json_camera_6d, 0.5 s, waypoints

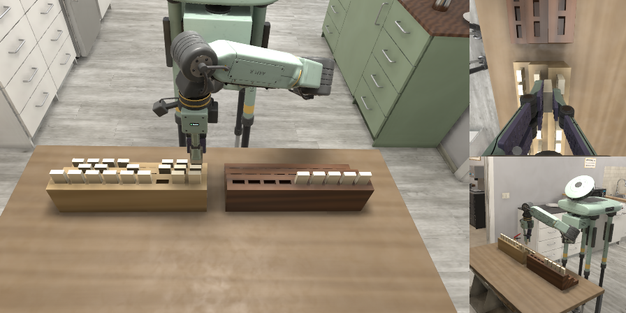R -91 -14 752, -7 67 74, 4 74 -67, 11. Base. Camera 742, 7 -67 -74
{"arm": {"position": [-0.091, -0.014, 0.752], "rotation": [0.996, 0.016, 0.083, 0.044, 0.741, -0.670], "gripper": 0.011}, "base": [0.000, 0.000, 0.000]}

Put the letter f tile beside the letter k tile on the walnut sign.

{"arm": {"position": [0.103, 0.010, 0.758], "rotation": [0.997, 0.012, 0.080, 0.045, 0.743, -0.668], "gripper": 0.000}, "base": [0.000, 0.000, 0.000]}
